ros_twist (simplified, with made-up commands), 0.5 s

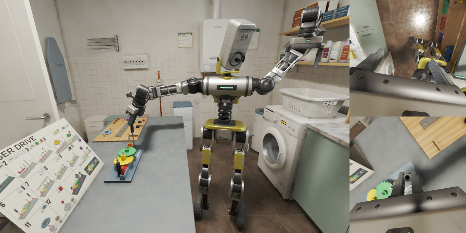R 422 -506 176, -5 -48 -88, -99 11 0, 16. L 229 332 466, 0 0 -100, 0 -100 0, 110. Base. Camera 1208 17 507, -90 -30 -32, -30 95 -3

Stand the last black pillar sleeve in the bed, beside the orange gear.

right_twist: {linear: {x: 0.001, y: 0.000, z: -0.025}, angular: {x: 0.00, y: 0.00, z: 0.00}}
right_gripper: {position: 0.000}
left_twist: {linear: {x: 0.000, y: 0.000, z: 0.000}, angular: {x: 0.00, y: 0.00, z: 0.00}}
left_gripper: {position: 0.110}
cmd_vel: {linear: {x: 0.000, y: 0.000}, angular: {z: 0.000}}
